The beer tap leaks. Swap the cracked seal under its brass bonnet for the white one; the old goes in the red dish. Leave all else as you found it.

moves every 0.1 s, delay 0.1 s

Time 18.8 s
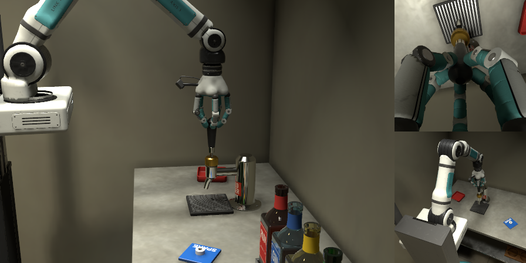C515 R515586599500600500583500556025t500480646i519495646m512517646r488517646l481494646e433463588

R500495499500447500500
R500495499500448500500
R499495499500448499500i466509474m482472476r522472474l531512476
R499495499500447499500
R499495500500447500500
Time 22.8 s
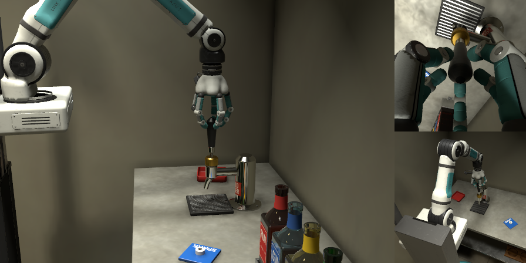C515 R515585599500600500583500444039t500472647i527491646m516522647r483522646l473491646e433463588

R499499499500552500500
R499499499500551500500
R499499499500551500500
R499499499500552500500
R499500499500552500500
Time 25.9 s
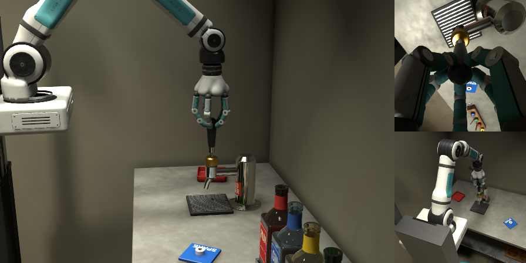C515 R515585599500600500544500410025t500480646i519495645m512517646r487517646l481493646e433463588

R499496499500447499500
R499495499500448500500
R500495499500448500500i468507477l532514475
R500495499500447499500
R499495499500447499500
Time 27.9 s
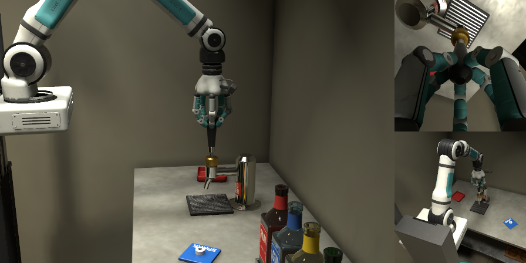C515 R515585599500600500403500524025t500480646i519494645m512517646r488517646l481493646e433463588

Ri468506477r520471475l532514475
hold
hold
Rt500515492i481504489m487482487r512483488l520509488
R499496499501501500500t500501499i498500499m499498499r501498499l502501499
R499498499501502500500t500499500i501500500m500501500r500501500l499500500
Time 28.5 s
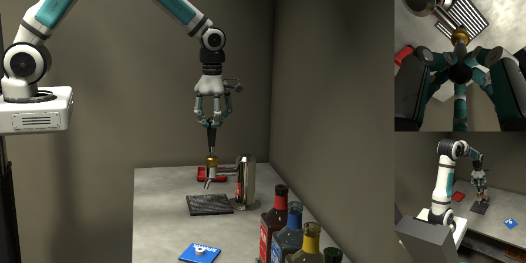C515 R515585599500600500400500505025t500480646i519494645m512517646r487517646l480493646e433463588

R499499499500502500500
R499499500499504500500t500500499i500500499m500500499r500500499l500500499
R498500500500510500500t500500499i500500499m500500499l500500499
R498500499500527500500t500496499i503499499m502503499r497502499l497499499
R499499499500544500500t500493500i506498500m503505499r496504500l495498500
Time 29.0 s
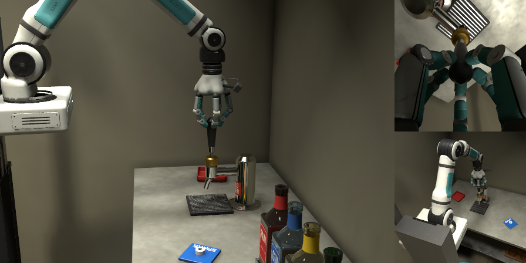C515 R515585599500600500401500514030t500478646i522493646m514519647r486519646l478493646e433463588

R499499499500551500500m502504500
R499499499501551500500t500498501i503499502r499502501l498499501
R499499499501551500500i500500501
R499499499500552500500t500501500
R499499499500552501500i499500500
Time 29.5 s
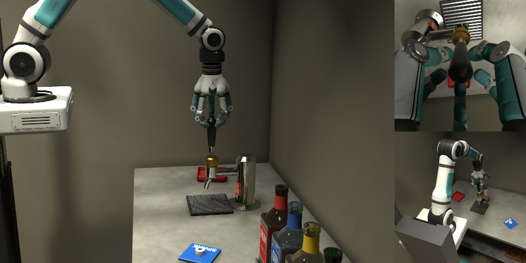C515 R515585599501600500451500587041t500472647i527492647m516523646r483523646l474491647e433463588

R499499499501552501500
R499500499500552500500
R499500499500552500500
R499499499500552500500
R499499499500551500500
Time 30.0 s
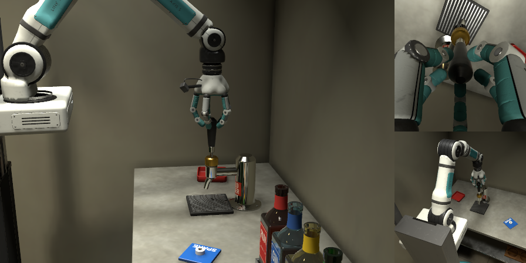C515 R515585599500600500547500589040t500472647i527492647m516523646r483523647l474491647e433463588

R499499499500551500500
R499499499501552500500
R499499499501552500500
R499499499500552500500
R499499499500552500500
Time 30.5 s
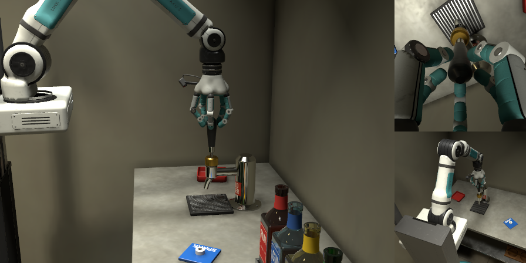C515 R515585599500600500600500510040t500472647i527492647m516523646r483523647l474491647e433463588

R499499499500552500500
R499499499501551500500
R499499499501551500500
R499499499500552500500
R499499499500552500500
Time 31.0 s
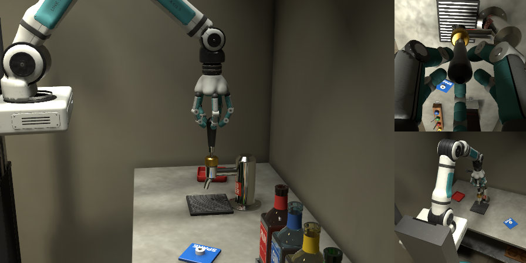C515 R515585599500600501563500422040t500472647i527492647m516523646r483523647l474491647e433463588

R499499499500552500500
R499499499500552500500
R499499499500551500500
R499499499501551500500
R499499499501552500500
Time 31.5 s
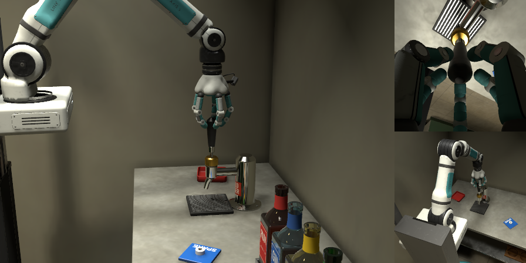C515 R515585599500600500469500405040t500472647i527492647m516523646r483523647l474491647e433463588

R499499499500552500500
R499499499500552500500
R499499500500538500500
R499499499500516500500
hold
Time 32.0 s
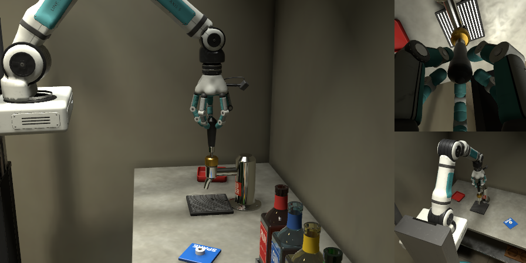C515 R515585599500600500406500466040t500472647i527492647m516523646r483523647l474491647e433463588

R499499499500500500500
hold
Rl500501500
Rt500504500i496501500m498497500r502497500l504502500
Rt500505500i495501500m498496500r503496500l505502500
R499499499500499500500t500505500i495501500m497496500r503496500l505502500
R499499499500498500500t500505500i495502500m497496500r503496500l505502500
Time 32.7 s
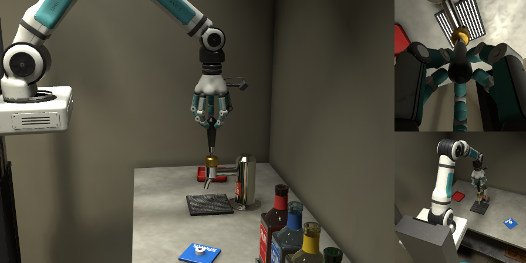C515 R515585599500600500405500469035t500475647i524492647m515521646r485521647l476492647e433463588

R499499499500498500500t500503500i495502500m497496500r503496500l505502500
R499499499500498500500t500499500i499500500m497496500r503496500l501500499
R499499499500494500500t500507497i491503495m495493496r506492496l510503495
R499500499500487500500t500518491i477507486m487482487r513482487l523508486
R500500499500474500500t500526484i467511476m481474477r520474476l534512475
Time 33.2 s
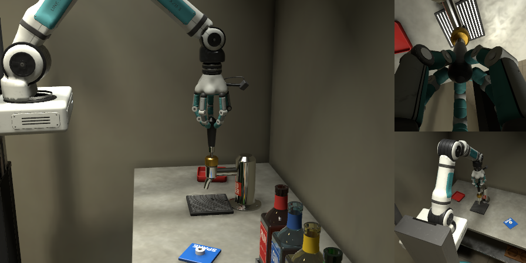C515 R515585599500600500407500463028t500478647i521493647m513517647r487517647l479493647e433463588

R499499499500459499500t500526483i466511474m481472475r521472474l534512473
R499498499500450499500i467510475l534511474
R499498499500448500500
R499498499500448500500r520473475
R499498499500447500500
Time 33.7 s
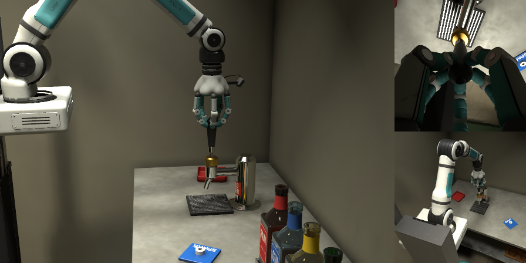C515 R515585599500600500458500409024t500480646i520494646m512517646r488516646l481494646e433463588

R499498499500447500500
R499498499500448500500
R499498499500448500500
R499497499500447500500
R499497499500447500500
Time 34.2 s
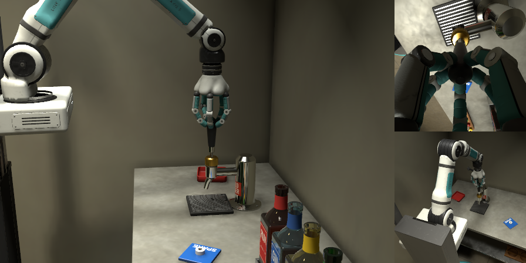C515 R515585599500600500554500416024t500480646i520494646m512517646r488516646l481494646e433463588

R499496499500448500500i466509475
R499495499500448499500
R499495499500447499500
R499495499500447500500
R500495499500448500500
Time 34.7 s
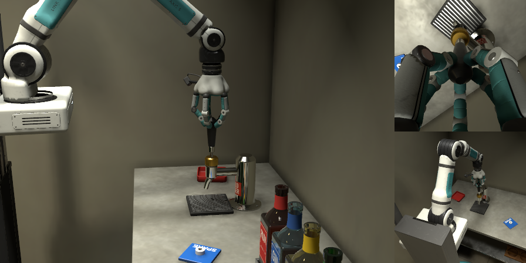C515 R515585599500600500600500501025t500480646i519494646m512517646r488516646l481494646e433462588

R499495499500448500500
R499495499500447499500i466509475l533512475
R499495499500447499500
R499495499500448500500
R499495499500448500500
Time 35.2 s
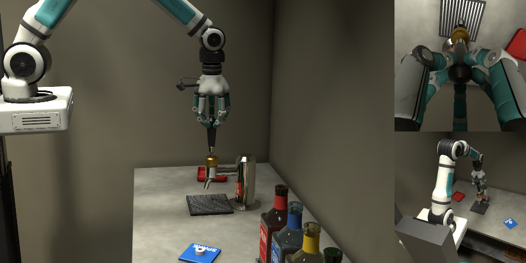C515 R515585599500600500553500585025t500480646i519494646m512517646r488516646l481494646e433462588

R499495499500447499500
R499495499500447499500
R499495499500448500500
R499495499500448500500
R499495499500447499500
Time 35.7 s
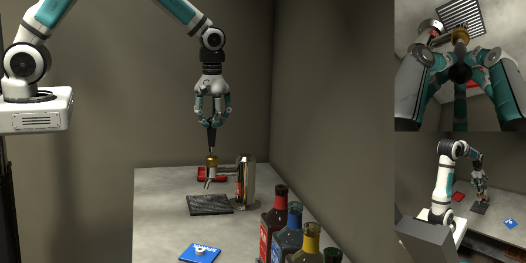C515 R515585599500600500457500590025t500480646i519494646m512517646r488516646l481494646e433463588

R499495499500447499500
R499495499500448500500
R499495499500451500500
R499495499500470500500
R499495499500490500500
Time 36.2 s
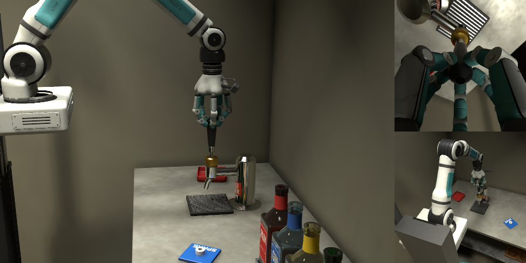C515 R515585599500600500401500514025t500480646i519494646m512517646r488516646l481494646e433463588

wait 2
R499496499t500519489i473506483m485478483r516478482l526509483
Rt500507496i490502495m495492495r506492495l510503495
R499497499500501500500t500499500i500501500m500500501r500500501l500500501
R499499499500502500500i501500500m500501500r500501500l499500500
R499499499500505500500r500500499
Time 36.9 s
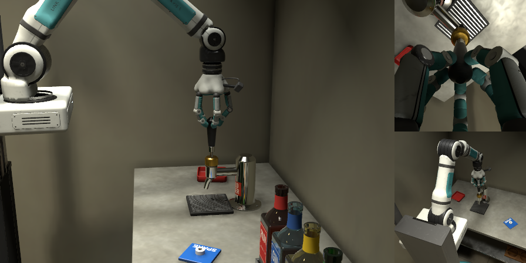C515 R515585599500600500400500506028t500478647i521494647m513518647r487518647l479493647e433463588

R499500499500511500500t500500499i500500499m500500499r500500499l500500499
R499500499501527500500t500497499i502499499m501501499r498501499l498499499
R499499499501543500500t500494500i505498499m503504499r496504499l495498499
R498499499500550500500i506498499m503505499
R498499499500551500500i503499500m502503500r498503500
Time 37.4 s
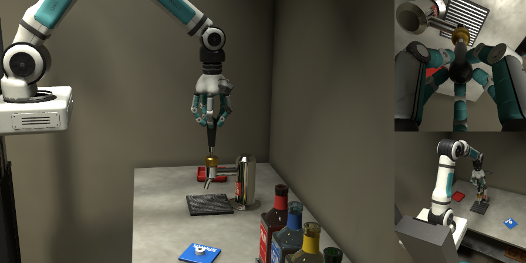C515 R515585599500600501416500554036t500473646i525492646m515521646r485521646l476493646e433463588

R499499499500552500500
R499499499500552500500i500500501m500500501
R499500499500552500500
R499499499501552500500
R499499499501551500500
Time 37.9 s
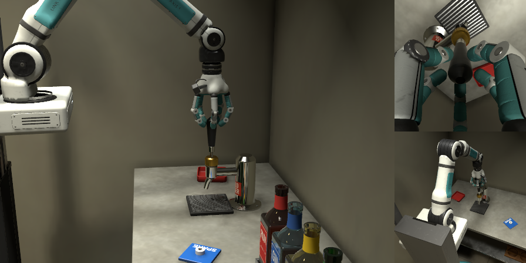C515 R515585599501600500499500600041t500472646i527491647m517523647r483523646l473492646e433462588

R499499499500551501500
R499499499500552501500
R500499500500552500500
R499499499500552500500
R499499499500548500500
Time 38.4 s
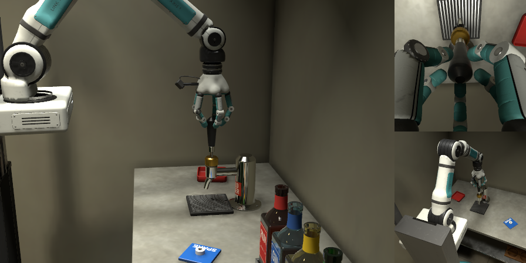C515 R515585599500600500583500556040t500472646i527491647m517523647r483523646l473492646e433463588

R499499499501530500500
hold
hold
hold
Rt500503500i497501500m498497500r501498500l502500500
R499499499499499499500t500505500i495502500m497496500r502497500l504501500
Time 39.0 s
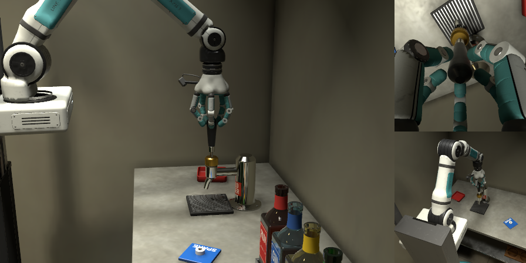C515 R515585599500600501597500523040t500472646i527491647m517523647r483523646l473492646e433463588

Rm497496500
R499499499500498500500t500505500i495502500m497496500r502497500l504501500
Rt500505500i495501500m497496500r502497500l504501500
R499499499500497500500t500503500i495501500m497495500r502497501l504501501
R499499499500491500500t500499499i500500499m500499499r503497500l502500500
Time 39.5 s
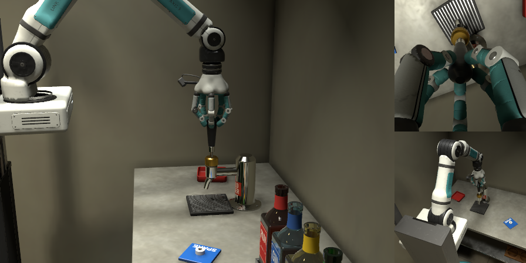C515 R515585599500600500597500526029t500478647i521493647m513518648r486519646l478493647e433463588

R499500499500483500500t500506497i492502496m495493496r504496497l506502497
R499499499500469500500t500516492i479506488m487482487r512485489l519507488
R499498499500456500500t500521489i472508483m483477483r515480484l525509484
R499496499500451500500t500520489i472508482m483476482r516479484l526509483
R500495499500450500500t500522487i470509479m482473479r518477481l529509480
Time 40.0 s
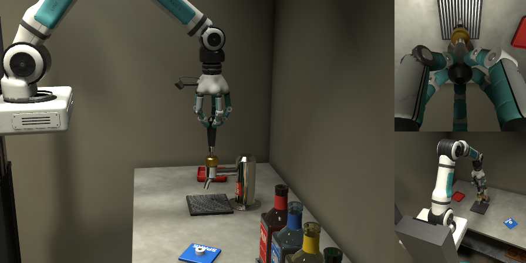C515 R515585599500600500568500573025t500480646i519494646m511517647r487517646l480493646e433463588

R500495499500450500500t500524485i467510476m481471475r520474478l531510477
R500495499500450499500t500525484i466510475m480470474r520473476l533511476
R500495499500450499500
R499495499500450500500l532511476
R499495499500449500500
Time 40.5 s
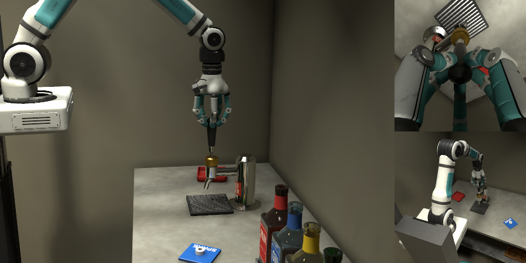C515 R515585599500600500480500598025t500480646i519494646m511517646r487517646l480493646e433463588

R499495499500449499500
R499495499500450499500
R499496500500450500500
R499500500500450500500
R499500499500454500500
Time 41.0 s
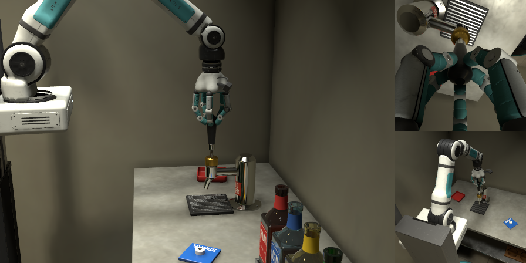C515 R515584599500600500408500539025t500480646i519494646m511517646r487517645l480494646e432462588

R499499499500471500500
R499499499
Rt500523486i469508478m482472477r519476479l530510478
Rt500518491i475506485m486477484r515481486l524509485
R499498499500500500500
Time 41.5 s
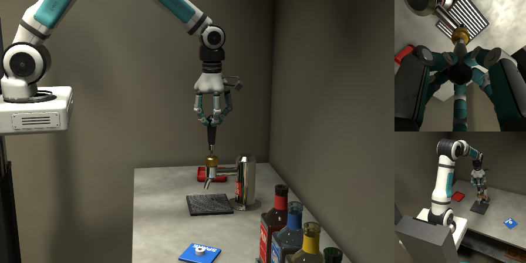C515 R515584599500600500400500505025t500480646i519494646m512517646r487517645l480494646e432462588

R499492499t500518490
R498486500i475507484l524508485
R495485503
R491488507500501500500
R487495513500508500500t500521488i471509481m483475481r516478483l527509482
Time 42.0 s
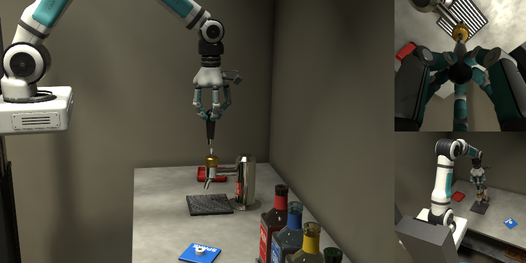C515 R514579600500600500400500505025t500480646i519494647m512516647r488517646l480494646e430461588

R482504518500517500500t500523486i469510478m481472478r518476480l530510479
R479513521501529500500t500526483i466510474m480470474r519473476l533511475
R479518521501539500500
R480521520500544501500t500525484r519473477l532510476
R480522519500545501500
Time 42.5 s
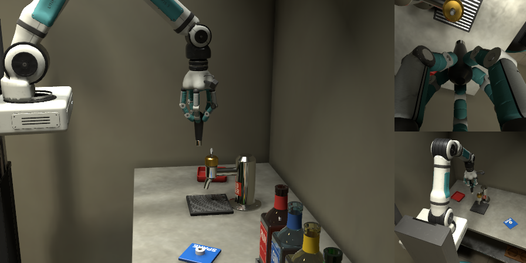C515 R505585611501600500415501553024t500480646i519494646m512516646r488517645l480494646e426459591

R481523519501545500500
R482525518501545500500
R482527517500546500500
R483528516500547500500
R484529515501546500500
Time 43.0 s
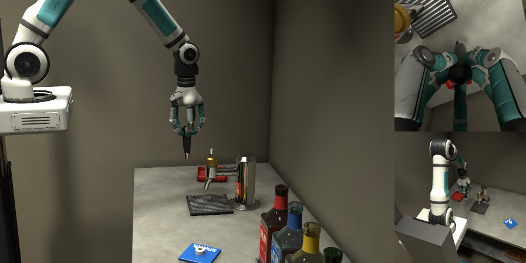C515 R495599622500600500486500599024t500480646i519494646m512516646r488517645l480494646e429462597

R486530514501546500500
R487531513500548500500
R488532511500548500500
R490531508501546500500
R493529505501542500500
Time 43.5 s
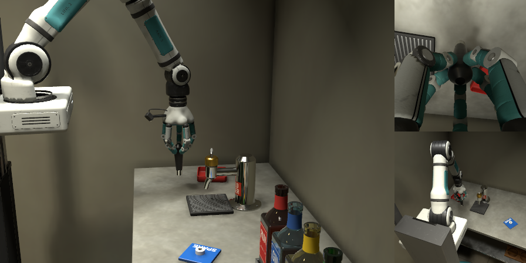C515 R488617630500600500569500573024t500480646i519494646m512516646r488517645l480494646e436469605

R496525502500527500500
R498521500500511499500
R499515499501503499500
R500509499
R500504499500500500500
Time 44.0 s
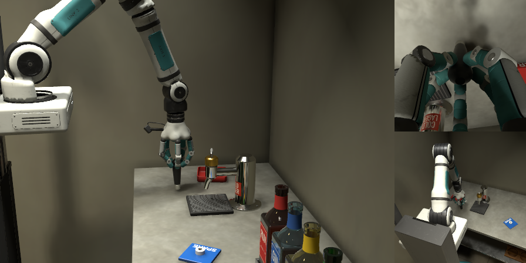C515 R487630631500600500589500545024t500480646i519494646m512516646r488517645l480494646e443476610

hold
hold
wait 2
R499501499
R499502499
R500503499
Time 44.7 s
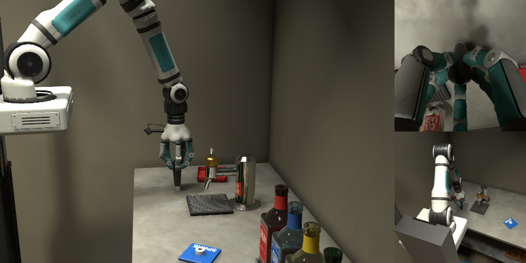C515 R487631631500600500589500545024t500480646i519494646m512516646r488517645l480494646e444478610

R500503499
R499499499i466511475l533509476
hold
R499499499
hold
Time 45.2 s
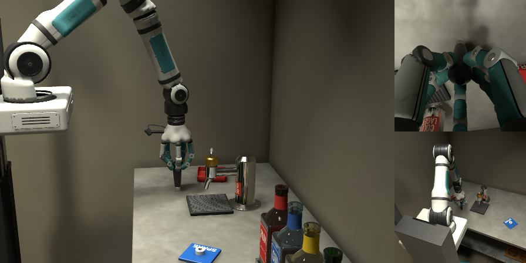C515 R487631631500600500589500545024t500480646i519494646m512516646r488517645l481494646e444478611

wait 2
R499499498t500521488i472509481m483475481r515478483l527508482
R499499498500501500500t500508496i488504494m493490494r506491495l511503494
Rt500499500i500500501m500499500r501500500l501500500
Ri501500500m501500500r500501500l499500500
hold
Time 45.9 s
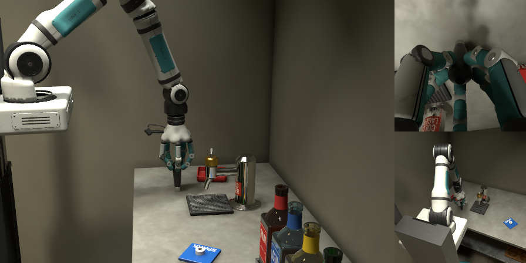C515 R487631631500600500589500545028t500478647i521494647m513518647r487518646l479493646e444478610

Rt500500499i500500499m500500499r500500499l500500499
Rt500498499i502499499m501501499r499501499l499499499
R499499499500501500500t500493500i507498499m504506499r496505500l494498500
R499494499t500489500i511496499m507510499r493509500l489496500
R499487499t500490500i510496500m506509500r493510501l489497501
R499481499t500494500r496506501l494498501
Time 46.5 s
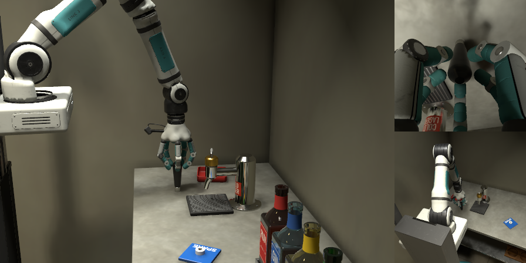C515 R487630631500600500590500544046t500469646i529491646m518525646r482525646l471490646e444477610

R500476499i503499501
R502475497500502500500r500500501
R505476493500507500500
R510476488501522500500
R514474482501539500500
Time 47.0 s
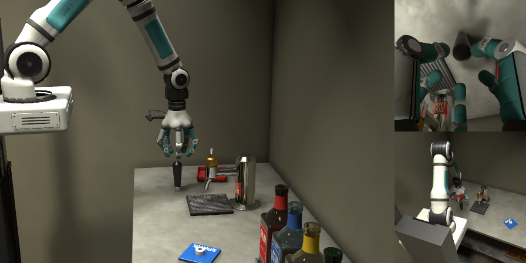C515 R488617629500600500594500535054t500465646i534489647m520528646r479529647l467489647e437470606

R518474477500550500500
R521475475500555500500
R523477475500557500500
R523478474500558500500
R523480473500558500500
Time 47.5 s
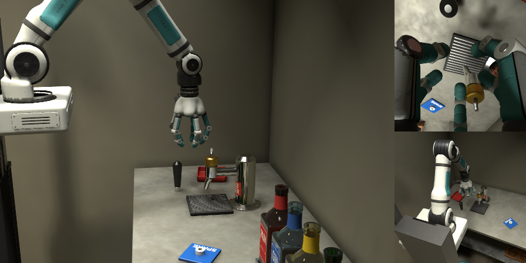C515 R500604617500600500580500441054t500465646i534489647m520528646r479528647l467489647e434465598

R523483472500557500500
R522488474500557500500
R520492476500557500500
R517498480500556500500
R513503484500555500500
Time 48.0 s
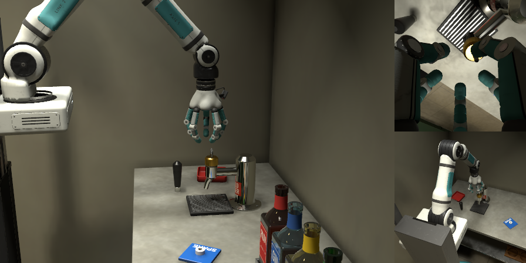C515 R512597603500600500484500401054t500465646i534489647m520529646r479528647l467489647e437466591

R508510489500554500500
R504516493500553500500
R501521497500546500500
R500524499499537499500
R499523500499523499500
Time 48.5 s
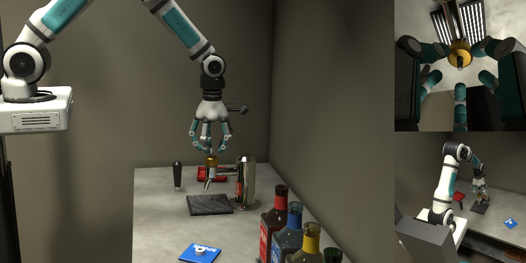C515 R515606599500600500410500456054t500465646i534489647m520529646r479528647l467489647e443470589

R499519500
R499513499
R499510499500500500500
R499505499
hold
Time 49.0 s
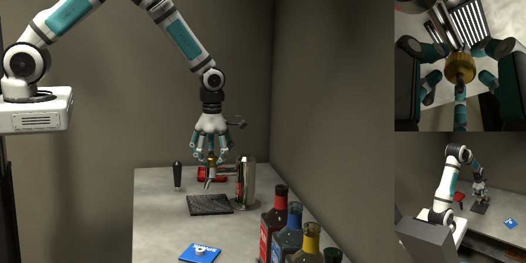C515 R515615599500600500405500469054t500465646i534489647m520529646r479528647l467489647e448475590

hold
hold
R499499499501499500500t500502501i497501500m499499501r502497500l503501500
Rt500504501i495502500m498497501r503495500l505502500
R499500499500499500500t500505500i495502500m497496500r504495500l505502500
Rt500506500i495502500m497495500r504495500l505502500
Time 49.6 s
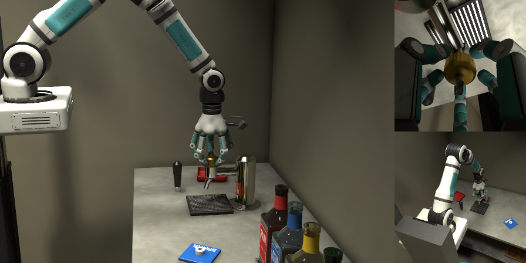C515 R515615599500600500405500468048t500468647i530490647m519527647r481525647l470490647e448476590

R500499500500499500500t500506500i495502500m497495500r504495500l505502500
Rt500506500i495502500m497495500r504495500l505502500
R499499499500499500500t500506499i497501499m496495499r501499499l501500499
R499499499500497500500t500506497i492502496m495493496r506491495l508502496
R499499499500492500500t500516491i478506488m487482488r514479486l522507488
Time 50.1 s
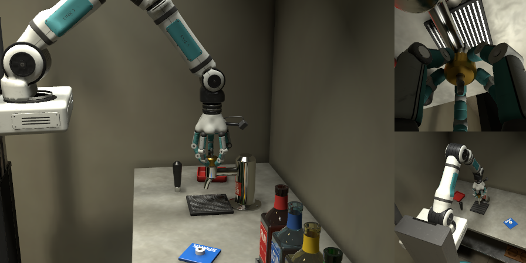C515 R515615599500600500406500466038t500474648i526492647m516522647r484523648l474492647e448476590

R499499499500485500500t500524486i468510480m481473480r521471478l532511480
R499498499500470499500t500519490i474508485m485478485r517476484l526510485
R499498499500456499500i475508486
R499498499500451500500t500519490i474508485r517476483
R499498499500450500500t500522488i471509482m483475482r519473480l529511482
